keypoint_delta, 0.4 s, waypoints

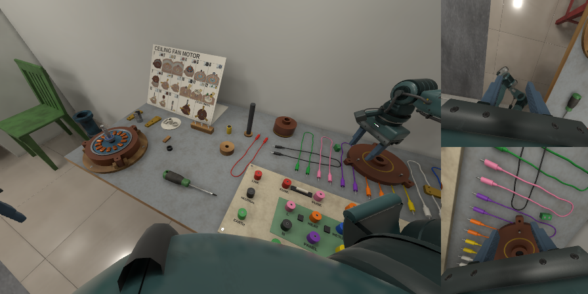R 482 411 390, -1 100 0, -17 0 98, 62. L -406 323 102, 0 100 1, 45 -1 89, 46. Base. Head -18 46. Camera 505, 0 72 70, 100 0 0

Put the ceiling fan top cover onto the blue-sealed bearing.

R603519507492500498509501500 L500500500 B500500500
